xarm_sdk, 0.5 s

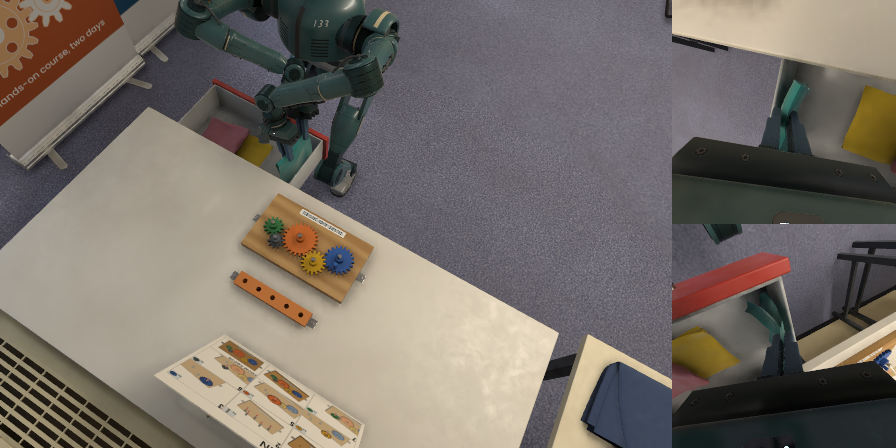R 322 125 825, 31 34 -89, 2 93 36, 4. L 414 122 819, 12 34 -93, -1 -94 -35, 11. Base. Camera 1040 584 1955, -40 -17 -90, -50 86 6
right.set_servo_cartesian([322.3, 124.7, 824.8, 158.0, 16.2, 172.4])
right.set_gripper_position(32)
left.set_servo_cartesian([414.4, 122.5, 819.4, -159.6, -6.4, -3.0])
left.set_gripper_position(83)
base.move(0.0, 0.0, 0.0)

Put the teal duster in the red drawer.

right.set_servo_cartesian([322.8, 126.5, 819.2, 156.9, 16.2, 172.2])
right.set_gripper_position(44)
left.set_servo_cartesian([414.6, 124.5, 813.6, -158.5, -6.5, -3.1])
left.set_gripper_position(42)
